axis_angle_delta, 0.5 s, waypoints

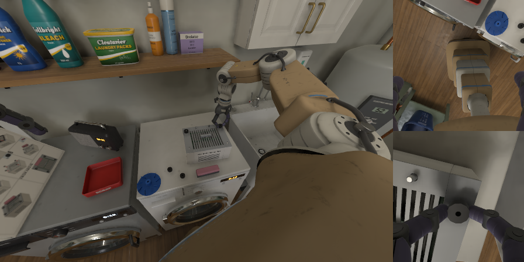R 384 -570 133, 1 0 -100, -39 -92 -1, 19, tips 0 -18 145, 0 17 146. L 398 95 486, 0 0 -100, 0 -100 0, 126, tips 0 75 146, 0 -74 147. Base. Head -45 44. Camera 74 -62 647, 51 -51 -70, -71 -71 0

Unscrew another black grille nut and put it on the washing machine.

right position: 0.0 0.3 1.9; rotation: 0.06 0.07 -1.00 1.1; gripper: 0.4; thumb: 0.0 1.4 -0.6; index: 0.0 -2.1 -0.9
left position: 0.0 0.0 0.0; rotation: -0.72 0.69 -0.05 0.1
base: 0.0 0.0 0.0
